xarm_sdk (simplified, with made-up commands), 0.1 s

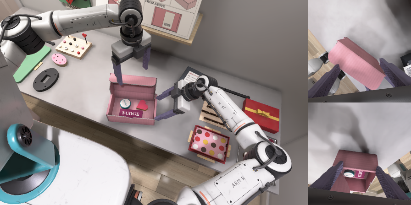R 464 -136 877, -14 57 -81, -97 -24 0, 95. L 492 -6 1033, -2 1 -100, 86 -51 -2, 115. Base. Camera 76 -191 1601, 49 10 -87, 31 -95 7
right.set_servo_cartesian([463.7, -136.4, 876.5, 179.7, 35.8, -76.4])
right.set_gripper_position(628)
left.set_servo_cartesian([491.6, -5.8, 1032.6, -179.0, 0.1, 59.6])
left.set_gripper_position(764)
base.move(0.0, 0.0, 0.0)

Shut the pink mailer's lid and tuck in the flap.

right.set_servo_cartesian([464.1, -137.5, 867.8, 180.0, 34.8, -76.4])
left.set_servo_cartesian([489.0, -6.8, 1009.0, -179.9, -0.1, 59.3])
left.set_gripper_position(763)
